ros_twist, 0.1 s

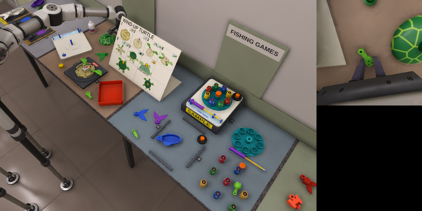R 916 4 13, 0 1 -100, -20 98 1, 25. Base. Camera 221 -1048 1036, 41 42 -81, 73 -68 1

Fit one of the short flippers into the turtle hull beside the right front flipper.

twist: {linear: {x: 0.000, y: 0.001, z: 0.049}, angular: {x: 0.00, y: 0.00, z: 0.00}}
gripper: {position: 0.018}
cmd_vel: {linear: {x: 0.000, y: 0.000}, angular: {z: 0.00}}
